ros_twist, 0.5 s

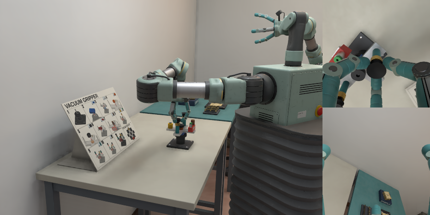R 423 -218 561, 82 57 -7, 58 -81 12, 142, tips 0 -82 147, 71 41 147, -71 41 147. L 387 294 148, 0 0 -100, -37 93 0, 23, tips 0 20 146, 17 -10 145, -17 -10 146. Base. Camera -740 1062 538, 83 -50 -24, -51 -86 1

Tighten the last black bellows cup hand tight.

right_twist: {linear: {x: 0.000, y: 0.000, z: 0.000}, angular: {x: 0.00, y: 0.00, z: 0.00}}
right_gripper: {position: 0.142}
right_thumb: {thumb_x: 0.000, thumb_y: 0.000, thumb_z: 0.000}
right_index: {index_x: 0.000, index_y: 0.000, index_z: 0.000}
right_middle: {middle_x: 0.000, middle_y: 0.000, middle_z: 0.000}
left_twist: {linear: {x: 0.000, y: 0.000, z: -0.001}, angular: {x: -0.02, y: 0.01, z: -2.08}}
left_gripper: {position: 0.009}
left_thumb: {thumb_x: 0.000, thumb_y: 0.000, thumb_z: 0.000}
left_index: {index_x: 0.000, index_y: 0.000, index_z: 0.000}
left_middle: {middle_x: 0.000, middle_y: 0.000, middle_z: 0.000}
cmd_vel: {linear: {x: 0.000, y: 0.000}, angular: {z: 0.000}}
